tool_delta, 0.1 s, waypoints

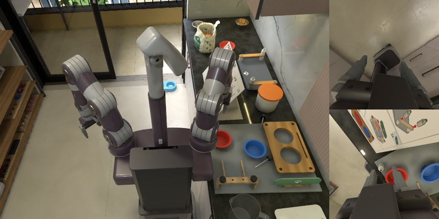R 256 1103 914, 0 100 1, 95 0 -32, 46. L -425 1139 819, 0 100 1, 75 0 66, 94. Base. Camera 1260, -3 77 64, 100 4 0

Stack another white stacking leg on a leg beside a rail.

R503499501500499501500 L502501501500500500500 B486500500
